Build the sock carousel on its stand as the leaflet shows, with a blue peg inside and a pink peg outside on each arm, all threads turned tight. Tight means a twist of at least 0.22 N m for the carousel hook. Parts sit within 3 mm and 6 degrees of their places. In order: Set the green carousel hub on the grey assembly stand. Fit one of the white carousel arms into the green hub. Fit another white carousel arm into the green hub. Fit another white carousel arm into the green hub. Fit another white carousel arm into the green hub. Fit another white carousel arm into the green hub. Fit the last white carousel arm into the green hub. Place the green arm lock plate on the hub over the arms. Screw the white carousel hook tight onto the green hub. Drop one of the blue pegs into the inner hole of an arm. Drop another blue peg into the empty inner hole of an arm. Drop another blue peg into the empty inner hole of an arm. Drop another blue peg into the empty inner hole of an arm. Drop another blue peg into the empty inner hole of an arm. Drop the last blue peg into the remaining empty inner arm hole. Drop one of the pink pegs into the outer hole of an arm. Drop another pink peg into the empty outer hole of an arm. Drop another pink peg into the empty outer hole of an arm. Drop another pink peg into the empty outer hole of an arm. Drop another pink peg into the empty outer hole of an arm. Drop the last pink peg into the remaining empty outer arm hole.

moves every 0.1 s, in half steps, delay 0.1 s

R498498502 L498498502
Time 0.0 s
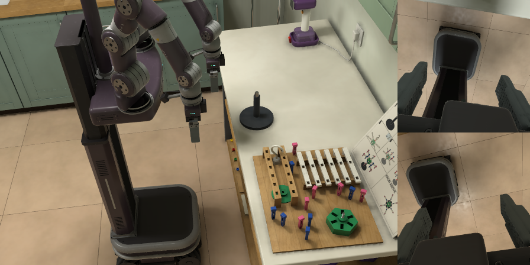C543 R479770538500600500505500400094e442657559 L495778615500600500506500400094e458667639

B500499502
B500496509
B499492518
B499487528
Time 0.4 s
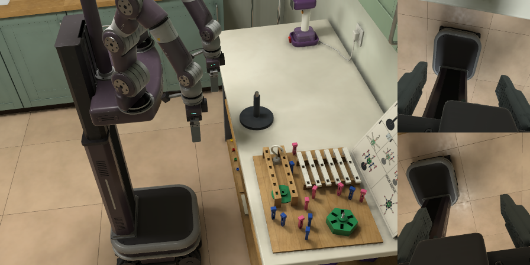C543 R481770539500600500508500400094e443656558 L495778616500600500508500400094e457667639

B499483536
B500480545
B500477553
B500473560
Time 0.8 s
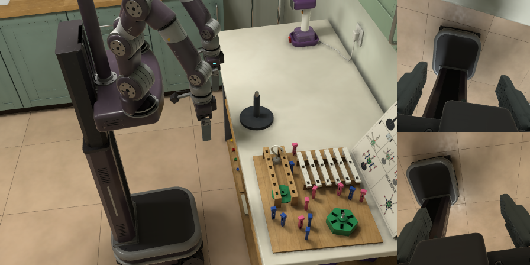C543 R490770540500600500520500402094e450657555 L495778619501600500521500402094e454667636

B499470566
B499467571
B500465576
B500464580
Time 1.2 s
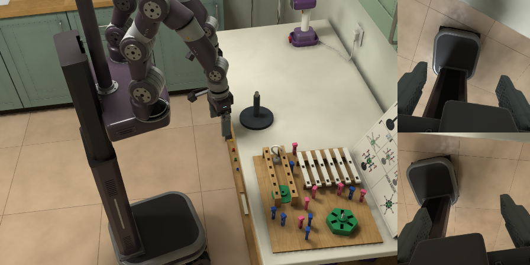C543 R504770545500600500540500408094e463657551 L493778623501600500540500408094e450667632

B500463583
B500462584
B501462585
B500462584
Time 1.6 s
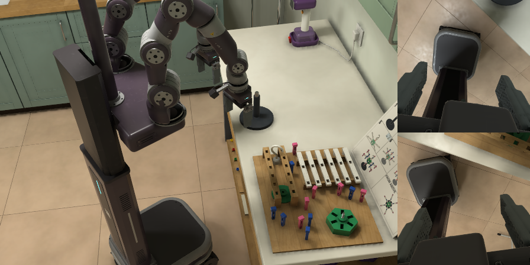C543 R520770555500600500561500421094e478657551 L490778628501600500561500421094e446667626

B500463582
B500464579
B500466576
B500468572
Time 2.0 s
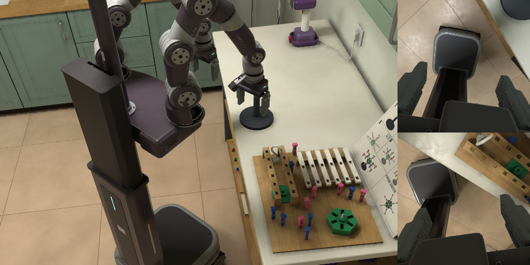C543 R533770567500600500578500437094e492657554 L486778631500600500578500437094e444667619

B500470566
B499473559
B499477552
B499480544
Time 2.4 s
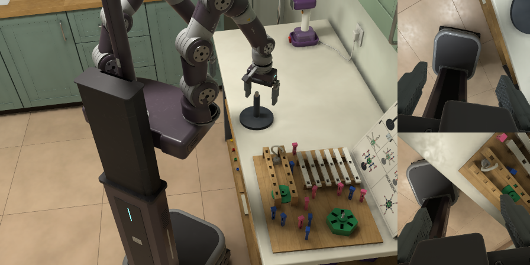C543 R540770579500600500588500452094e502656559 L483778634500600500588500452094e443667614

B500484536
B500488527
B500492517
B499496508
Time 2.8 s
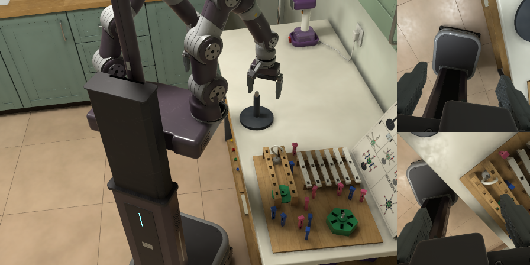C543 R543770585500600500591500460094e507656561 L481778635500600500592500460094e443667612

hold
hold
hold
hold
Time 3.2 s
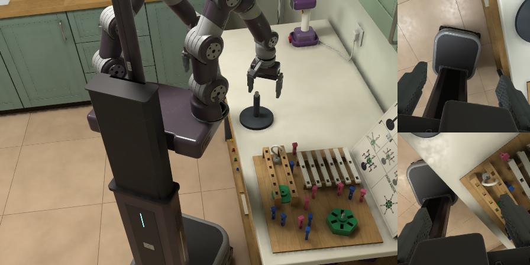C543 R542770585500600500592500460094e507656561 L481778635500600500592500460094e443667612

hold
hold
hold
R509500476500510500460 L492498506500498500500
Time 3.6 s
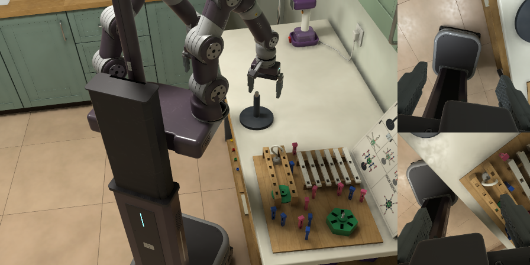C543 R543770585500600500592500460094e507657561 L481778635500600500592500460094e443667612

R525506451500522500460 L487498515500494500500
R542520422500536500460 L478498527500488500500
R556536403500546498478 L472500538500484500500
R560548393498550498500 L461500550500480500500
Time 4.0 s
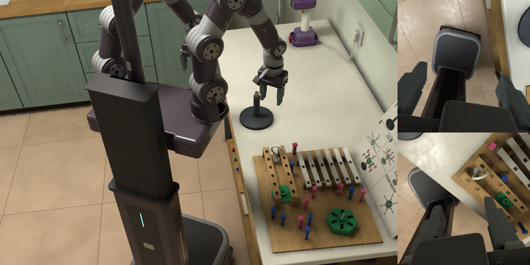C543 R551774570500600501580501440042e514658558 L477778640500600500594500467094e441667615

R560552391496550500500 L453498557502476500500
R560554389496550500500 L442498561502472500500
R562554389496550498500 L434498562500472500500
R562554387496552498500 L426500562500470500500
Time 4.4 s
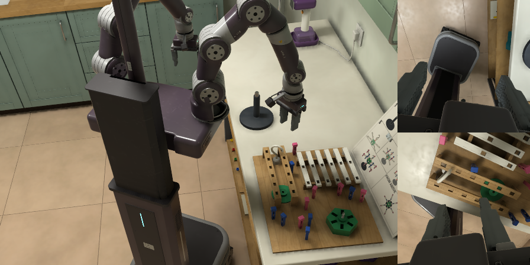C543 R566787545499600501549501413042e532667549 L465778654501600500599499488094e435667621

R560554387496552498500 L422500562502468502500
R560556389496550498500 L419498555502468502500
R562556389496550498500 L419498550502470502500
R562556389498550498500 L421500544502472502500
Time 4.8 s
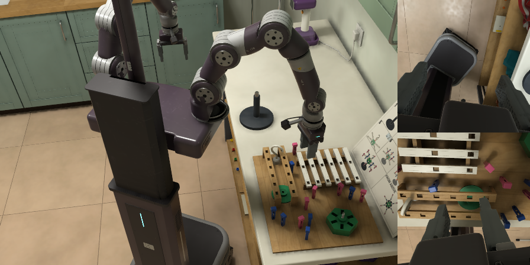C543 R578798525499600501519501402042e545679534 L450778665501600500600499508094e427667627

R560554389498552498500 L426500538502474502500
R562554387496552498500 L434500528500478502500
R562556389496550498500 L445498523500482502500
R558558397498546498500 L459498516502486502500
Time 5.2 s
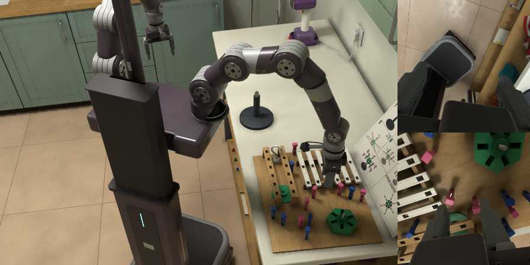C543 R593811499499600501478501402042e554696520 L436778672500600500597500526094e421667630

R551558411498542498500 L471500508502492500500
R536550434496530498500 L486500503500496500500
R522536457496520498500 L494500502
R511518479
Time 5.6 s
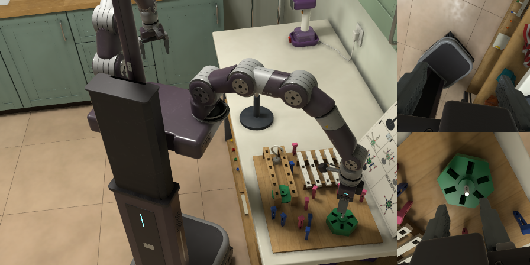C543 R600820488499600500461500408042e557713512 L434778672500600500596499528094e419667631

hold
hold
hold
hold
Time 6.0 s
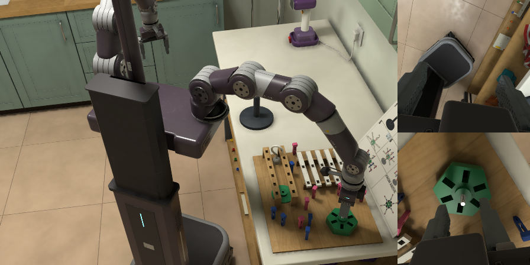C543 R600821487500600499459499409042e558714512 L434778672500600500596500528094e419667631

hold
L496498500
R498496500
hold
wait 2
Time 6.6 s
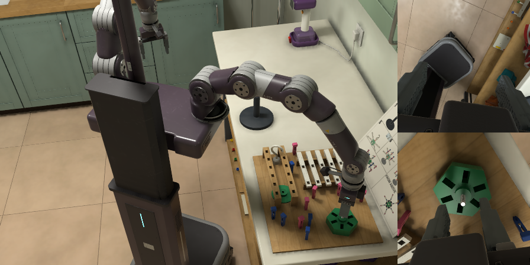C543 R600821487500600499459499409042e557714512 L433778672500600500596500528094e419667630

R498516502
R498534504500502500500
R498548504
R498550502
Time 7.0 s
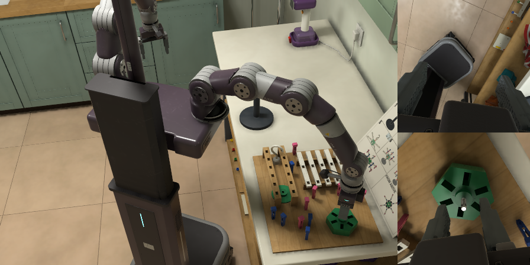C543 R600827487500600500459499409042e559719512 L433778672500600500596500528094e419667630

R496542500
R496528500
R498514500
hold
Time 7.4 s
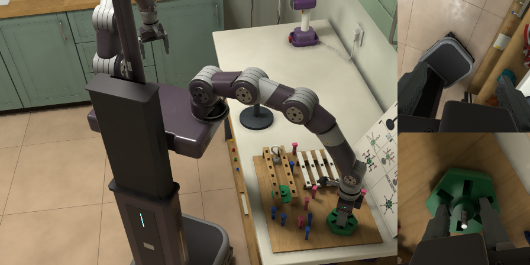C543 R600834487500600500459499409042e559725511 L433778672500600500596500528094e419667630

hold
R498498500500500500460
R498498500500500500460
R498498500500500498473
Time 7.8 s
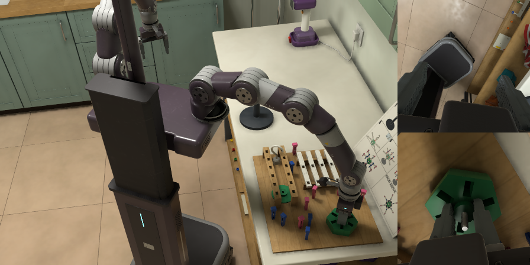C543 R600834487500600500459499409027e559725511 L433778672500600500596500528094e419667630

hold
hold
hold
R496476506500498500500
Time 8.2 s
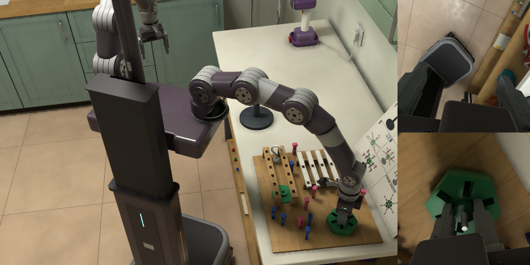C543 R600834487500600500459500409027e559725511 L434778672500600500596500528094e419667630

R491452518500494500500
R482426543500488500500
R468412572502482500500
R459410594502476502500
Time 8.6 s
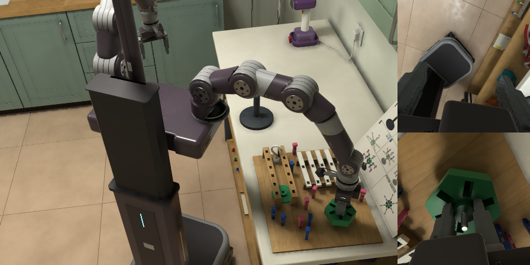C543 R597821495501600499466500406027e557709516 L434778672500600500596500528094e419667630

R454424606502472502500
R449446617502468502500
R447464625502466502500
R445474629502464502500
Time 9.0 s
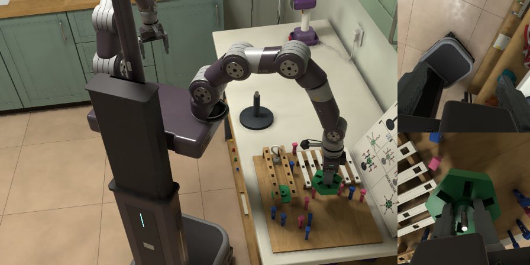C543 R586809523501600499491499400027e553691531 L434778672500600500596500528094e419667630

R443474629502464502500
R443474629502466502500
R443474629502466502500
R443476629502464502500
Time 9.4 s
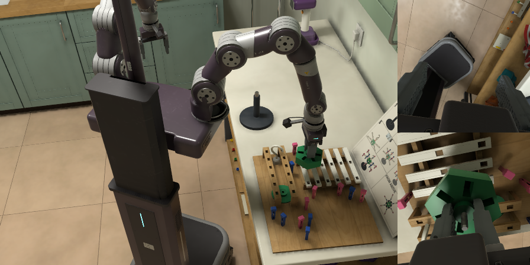C543 R576804546500600499512499401027e548682548 L434778672500600500596500528094e419667630

R445476629502464500500
R445474627502464500500
R445474627504464502500
R445474627504466502500
